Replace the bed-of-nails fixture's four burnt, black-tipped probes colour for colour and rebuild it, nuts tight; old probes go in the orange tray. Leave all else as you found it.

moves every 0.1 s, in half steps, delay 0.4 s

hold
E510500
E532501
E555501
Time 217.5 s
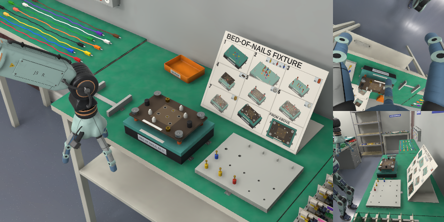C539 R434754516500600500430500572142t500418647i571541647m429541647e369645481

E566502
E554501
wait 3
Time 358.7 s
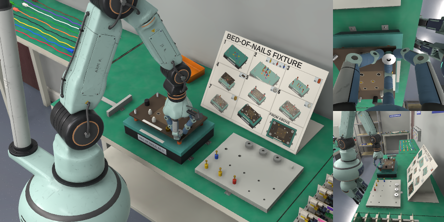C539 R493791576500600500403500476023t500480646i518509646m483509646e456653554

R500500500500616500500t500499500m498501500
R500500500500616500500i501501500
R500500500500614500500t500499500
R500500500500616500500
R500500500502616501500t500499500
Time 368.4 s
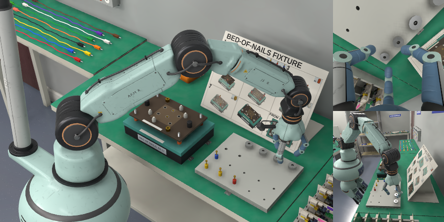C539 R570795558494600506540497592059t500462646i532519646m467519646e501687546

R388472547529428508500
R388472547531430506500
R389472546529436505500
R389474546529442502500
R391476547529448502500
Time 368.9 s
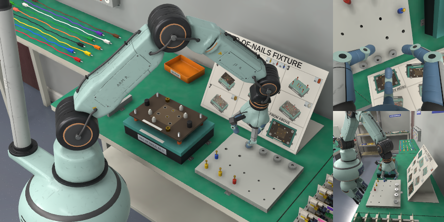C539 R543788569481597517486480597060t500462646i533519646m467519646e487671548

R405484541524460501500
R424494533517470501500
R451510521510480500500
R476522512507490500500
R492518504504496501500
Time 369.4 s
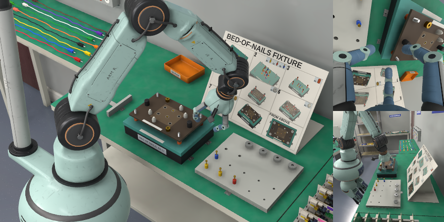C539 R513781582468591528440458568060t500462646i533519646m467519646e473661551

hold
hold
hold
R496514502
R494528505
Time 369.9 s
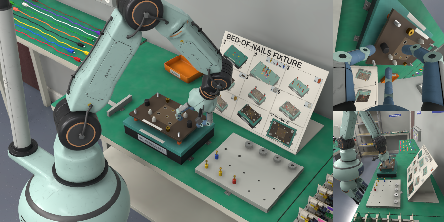C539 R504784586464588530432453557060t500462646i533519646m467519646e473661552

R492534507
R494534505
R495526504
R498518503
R499508502500500500500
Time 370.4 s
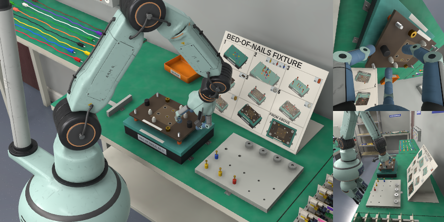C539 R503788587464588530432453557060t500462646i533519646m467519646e475663553

hold
hold
Rt500504500i496497500m504497500
hold
Rt500504500
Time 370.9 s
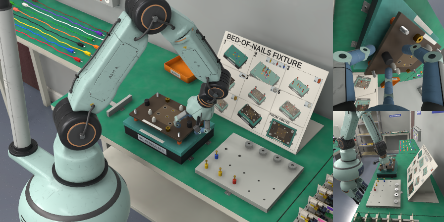C539 R502792587464588530432453557060t500462646i533519646m467519646e477665555

Rt500504500i496498500m504498500
Rt500504500i496498500m504498500
Rt500501500i496498500m504498500
Rt500499500i496498500m504498500
Ri496498500m504498500
Rt500499500i496498500m504498500
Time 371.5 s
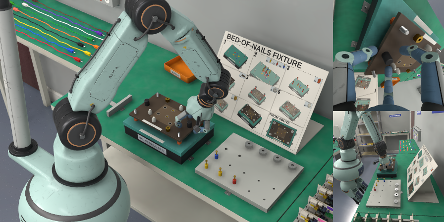C539 R502792587464588530432453557047t500468646i527516646m472516646e477665555

Ri496498500m504498500
Ri496498500m504498500
Ri496497500m504498500
Ri496497500m504498500
Ri496497500m504498500
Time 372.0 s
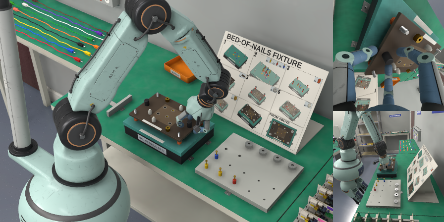C539 R502792587464588530432453557039t500466647i521512646m478513646e477665555

Ri496498500m504498500
Ri496498500m504497500
Ri496498500m504497500
Ri496498500m504497500
Ri496497500m504498500
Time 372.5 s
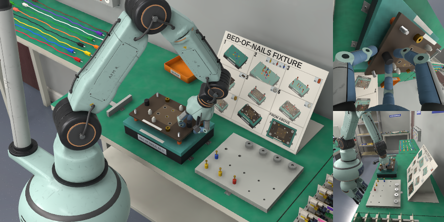C539 R502792587464588530432453557030t500467646i515509647m484510646e477665555

Ri495497500m502499500
Rt500507498i492495495m508495495
Rt500520493i477487483m523487484
Rt500531486i467481469m534481470
Rt500533484i465480466m536480466
R500498500502500501500
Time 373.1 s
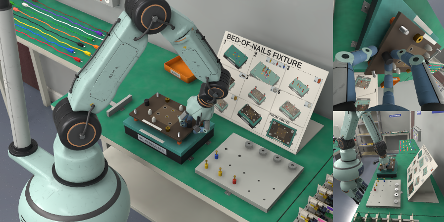C539 R502792587464588530432453557024t500467646i511506647m487507647e477665555

R500496500504500505500i466479466
R501494498507500508500t500530485m534479467
R501492498508500509500
R501490498508500509500
R501490498507500508500
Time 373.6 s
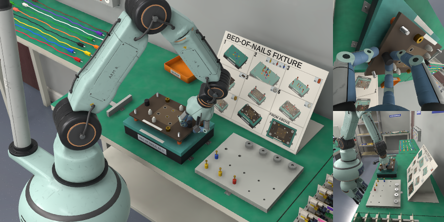C539 R502793587464588531433453557019t500470645i509507646m490507646e478665555

R500492500507500508500
R500494500t500529486m535478466
R501492498
hold
R500496500504500505500
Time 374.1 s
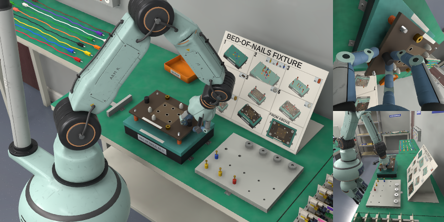C539 R502791587459584535436446554020t500471644i509507646m490507646e480666554

hold
hold
R498496499498500499500
R498492499495500496500
R499488502
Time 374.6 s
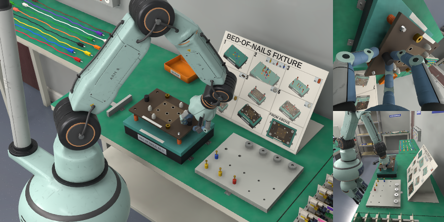C539 R502790587458584535436445554020t500471644i509507646m490508646e480666553

R500486500
R501484498
R500480500
R500476500
R498474499
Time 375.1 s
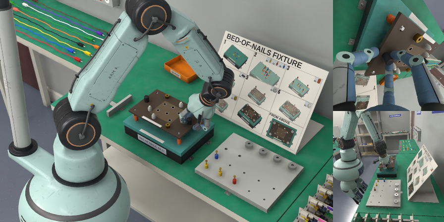C539 R502789587461586533435449556020t500471644i509507646m490508646e477665554

R500478497
R501480498
hold
R500494500
hold
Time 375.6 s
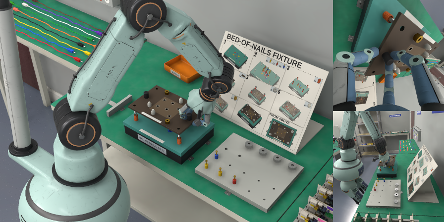C539 R502784587461586533435449556020t500471644i509507646m490508646e474662552

hold
hold
hold
R500498500
hold
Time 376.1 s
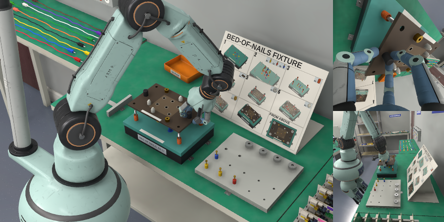C539 R502782587460586533435449556020t500471644i509507646m490508646e473661552

hold
R490488507
R478480519
R460482532
R443490547
R429494559
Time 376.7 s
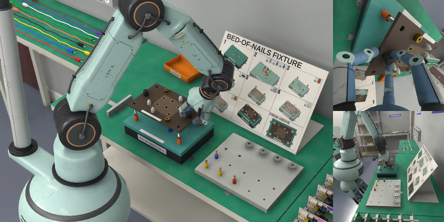C539 R501782588460586533435449556020t500471644i509507646m490508646e473661552

R420496567
R419496569503500502500
R417496568m535477465
R417496568503500502500
R418496570
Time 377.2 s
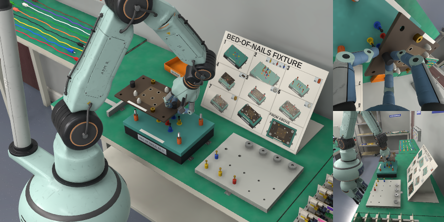C539 R483780603461586532434449556020t500471644i509507646m490508646e463657557

R418496570
R417496572
R418496570503500502500
R419498569
R427506562
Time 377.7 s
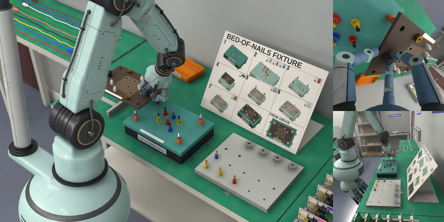C539 R463780620461586532434450556020t500471644i509507646m490507646e453655563

R437518555
R455538539
R471560528
R487574513
R498578506
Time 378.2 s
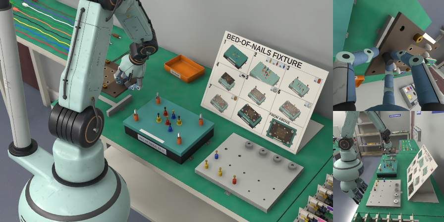C539 R442782637462587532434450556019t500471644i509507646m490507646e446657571

R503566500
R503548500
R501532498
R501518498
R501510498
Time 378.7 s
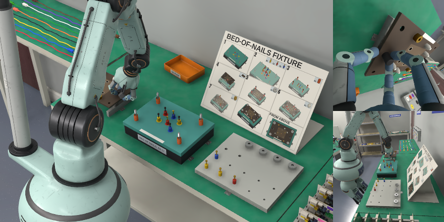C539 R438802641461586532434450556020t500471644i509507646m490507646e451668586

R501506498502500501500
R500502500498500499500
R500500500497500498500
hold
hold
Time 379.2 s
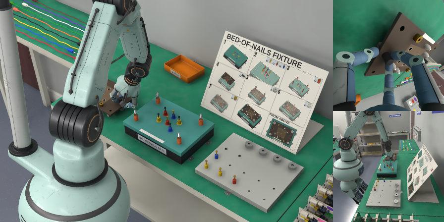C539 R438807641462587532434450556019t500471644i509507646m490508646e452672590

R500498500503500502500
hold
hold
Rt500529487m535478464
R500498500503500502500
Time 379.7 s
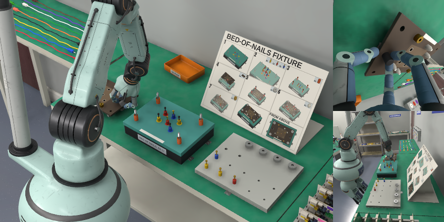C539 R438807641463588531433452556019t500471644i509507646m490507646e451672590

hold
hold
hold
Rt500527488i467478468m534478466
R500500500498500499500t500514496i482488488m519488487
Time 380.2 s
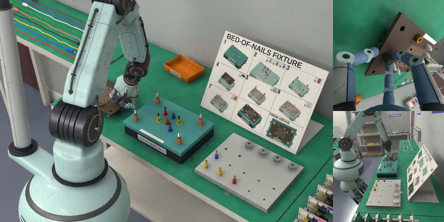C539 R438807641463587531433452556019t500471644i509507646m490508646e451672590

Rt500499500i500500501m500500501
Rt500498500i502501500m498501500
Rt500496500i503502500m497502500
Rt500490501i515508499m485508499
Rt500487501i521511499m480510499
Rt500492501i516508500m485507500
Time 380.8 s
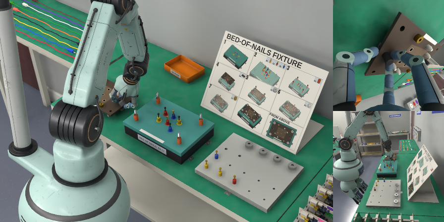C539 R438807641464588531432453557024t500468645i511508647m488509647e451671590

Rt500500501i508504500
R503490500t500506501m499500501
R504474498498500499500t500509500
R506460495
R505454494
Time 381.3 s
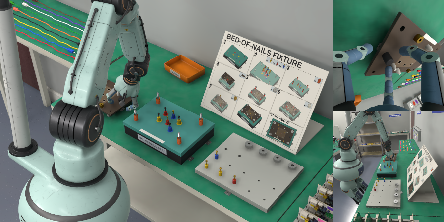C539 R438807641464588531433452556057t500458646i529517646m470517646e451672590

R504464495t500501500
R501484498
hold
R502500501
Rt500501500i500499500m501499499
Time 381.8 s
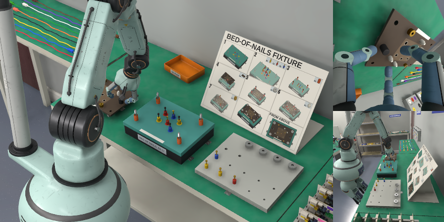C539 R439798640464588530432453557052t500466646i529517646m471517647e449665583

R500490500497502500500t500511500i491494500m511494499
R500476500496506499500t500511500m511494500
R506456495491512498500t500512500i490494500m510494500
R514438485486520499500t500504499i495497499m504497499
R530436470480528497500t500514494i482490491m517490491
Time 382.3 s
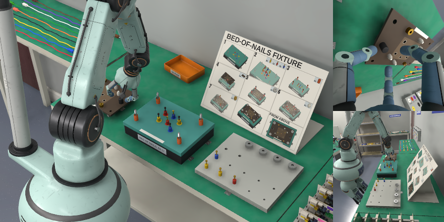C539 R439796640464589529433454558041t500472647i526515646m476514646e449664583

R547450453475536493500t500503499i496498498m504497498
R564470440472544491500t500513494i484491491m516491491
R575490429469552488500t500495503i506504504m494504504
R581502421468558486500t500506497i492495496m508495496
R585506419471558485500t500493504i507504505m493504505
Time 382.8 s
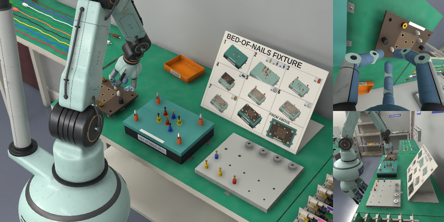C539 R447782632475594522449468580010t500485644i511507642m490506642e444655570

R579514424475554483500t500506498i493496497m507496497
R570526433479546484500t500494504i508505505m491506505
R549538452487532487500
R528546474492522491500
R511548489494512495500
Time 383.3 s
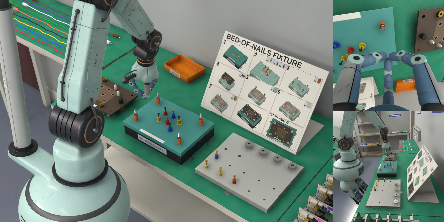C539 R469784611494600505493494600004t500488644i508505642m493504642e445652562

R504546495
R501540498498502499500
R500532500
R500522500
R500516500
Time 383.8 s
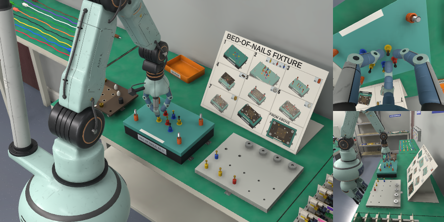C539 R475794606499600500507500600020t500482647i516509646m484509646e451657568

hold
R500504500
hold
R500500500
hold
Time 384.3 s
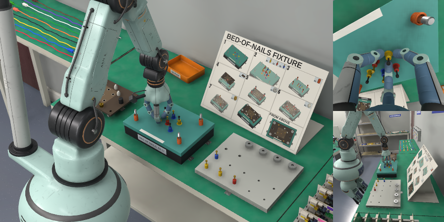C539 R475800606500600500507500600021t500482647i516509646m484509647e454660572

hold
Rt500506500i496498500m504497500
hold
Rt500506500i496497500m504497500
Rt500506500i496497500m505497500
Rt500501499i496497500m505498500
Rt500500499i495497500m505497500
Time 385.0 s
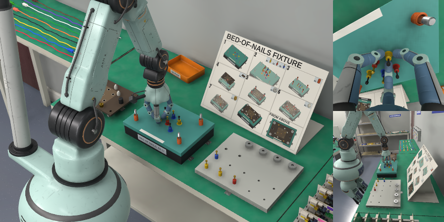C539 R475800606500600500507500600014t500486647i514508647m486508647e454660573

Rt500510495i490494494m510494494
Rt500523487i476487481m524486481
Rt500533478i465481467m535480466
Rt500533476i464480464m536479463
Rt500532477m536479464
R499494502i465479465
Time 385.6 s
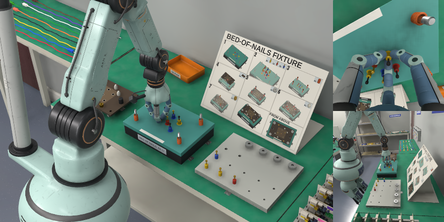C539 R475800606500600500507500600007t500488647i510505647m490505647e454660573

R499490502t500531477
R500486500
R500482500
R500484500
hold
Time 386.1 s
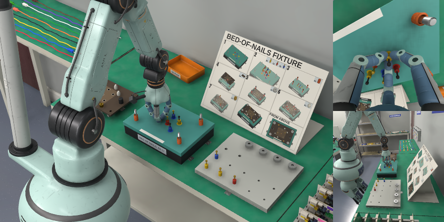C539 R475800606500600499507501600005t500490646i510506646m491505646e454660572

hold
hold
R500498500t500529480i467480468m533480468
R500494500t500523485i472483476m528483476
R500488500t500519489i477486482m523486482
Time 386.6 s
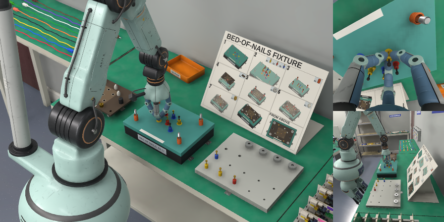C539 R475798606500600500507500600004t500491646i510506646m491505646e453658571

R500480500t500516492i481488486m520488486
R498470499t500514493i483489488m517490488
R499462502t500513494i485490490m515491490
R501454508501498498500t500512494i486491491m514492491
R504448521502498497500t500511494i487492491m513492491
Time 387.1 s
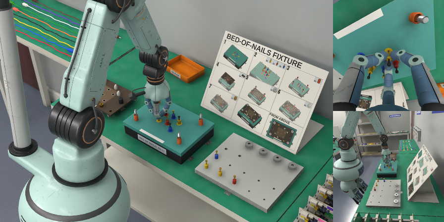C539 R475796606500600500507500600005t500490646i510506646m491505646e452657569

R511454549502496497500t500511495i488492492m512492492
R519462583504494495500t500510495
R524480612505492491500i489492493m511493493
R526496626506492489500
R527502632509490489500
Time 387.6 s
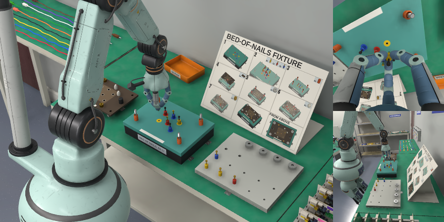C539 R476783611502600501506499600006t500489647i510506646m490506646e447653563

R527502632510490487500
R527502635511490486500t500509495
R527502635511488486500
R529504633510488487500
R529504633511488486500
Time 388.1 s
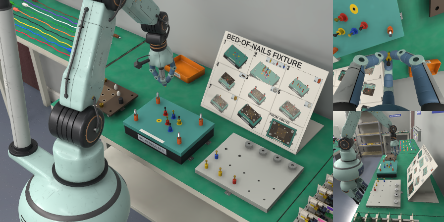C539 R482780641509599506498494600006t500489647i510506646m490506646e450662579

R527504632513488487500
R528506630511490489500
R526522616509492489500
R523544598509492489500
R515568569507492490500
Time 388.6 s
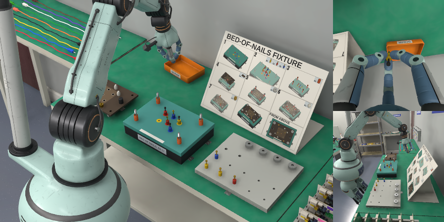C539 R490781677520597516486487598007t500489647i511506646m490505646e452679597

R508582542506494492500
R505572519
R504552508504498498500
R502524501
R501510498
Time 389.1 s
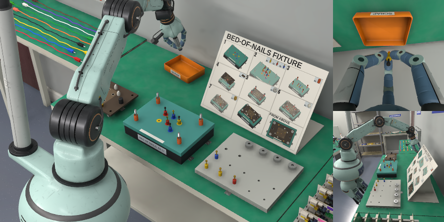C539 R495794703527593523478483596007t500489647i511506646m490505646e453704611

hold
R500500500
hold
hold
R500516500
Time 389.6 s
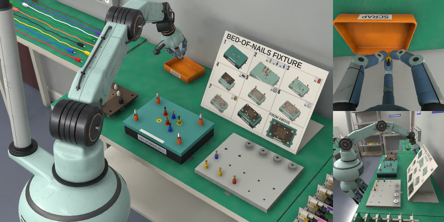C539 R496801704528593525477481595007t500489647i511506646m490505646e454708613

R502532501
R502540501t500509496i490493494m510493494
R500538500
R500528500
R500518500
R500510500
hold
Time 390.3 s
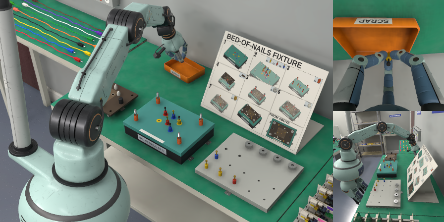C539 R496807704528593525477481595007t500489647i511506646m490505646e454712614

hold
hold
Rt500505498i495496497m505496497
R500500500500502500500t500499500i499500500m501500500
Rt500498500i502501500m498501500
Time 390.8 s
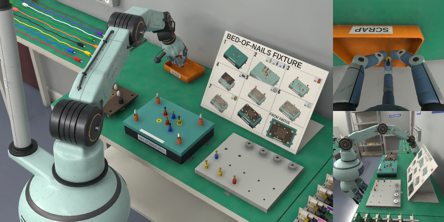C539 R496811704528593525477481595007t500489647i511506646m490505646e455714614

R500500500502502501500t500496500i504502500m497502500
Rt500493499i506504499m494504499
R500496500500502500500i505503500m495503500
R500488500i502502500
R500476500t500499500
R500464500
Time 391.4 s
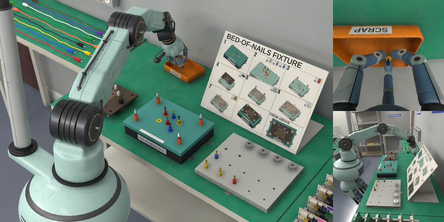C539 R496811704527593525478480596018t500483647i515508646m486508646e455714614

R500458497t500501500
R499452492
R500450477499500502500
R502452446498502503500
R503456411496502505500
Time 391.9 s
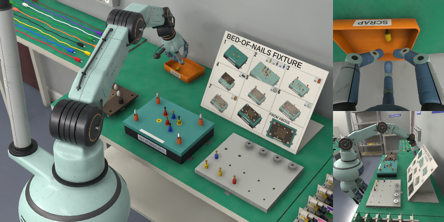C539 R496803704528593525479481596022t500481647i516510646m484509647e454709613

R504468387495502506500
R504480374495502506500
R506486368494504508500
R505486370494504508500
R504486367493504510500
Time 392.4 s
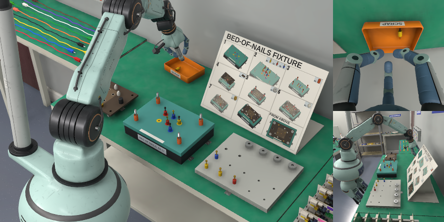C539 R497791683525594523481482596022t500481646i516510646m484509647e455688602

R506486368493504510500
R509486368491504508500
R511486367490504510500
R517488367490506510500
R522490370493506510500
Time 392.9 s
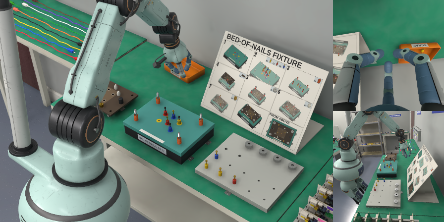C539 R498787647519597518485485598022t500481646i516510646m484509647e456668583

R526490371493504510500
R527490370490504510500
R529490371491504508500
R528492372491504508500
R529496368491504508500
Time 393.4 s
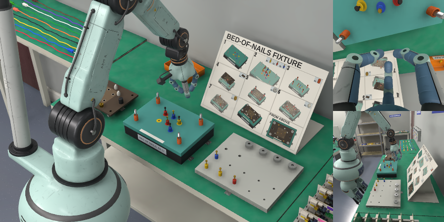C539 R502784616512599512490489599021t500481646i516510646m484509647e456657566

R530502369492504507500
R529516374492504507500
R528532378492504507500
R524554397494502505500
R517568422493502502500
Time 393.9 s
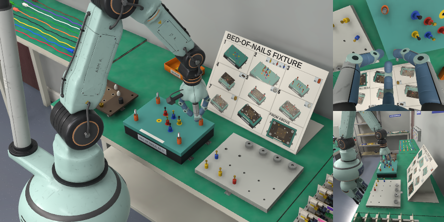C539 R509783581505600506494495600021t500481646i516510646m484509647e457653553

R511570453
R507562481496500502500
R502552494
R501546498
R500536500
